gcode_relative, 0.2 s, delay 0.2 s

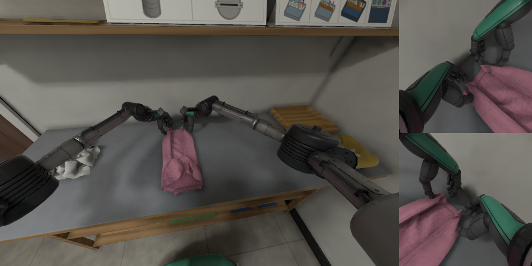R 685 -37 829, -2 18 -98, 92 39 5, 42, tips 15 19 124, 21 75 125, 4 75 126, -12 76 121, -28 77 110. L 689 63 826, -2 -21 -98, -91 41 -7, 41, tips 15 -19 124, 21 -75 125, 4 -75 125, -13 -75 122, -28 -78 109. Base. Head -9 34. Camera 151 -13 1282, 72 -12 -68, -15 -99 2

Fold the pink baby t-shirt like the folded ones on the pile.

T1 G91 G1 X-0.7 Y1.8 Z-1.0 A-0.6 B0.9 C-0.2 S41.7
T2 G91 G1 X0.9 Y-0.9 Z-1.7 A1.1 B0.6 C0.5 S41.1
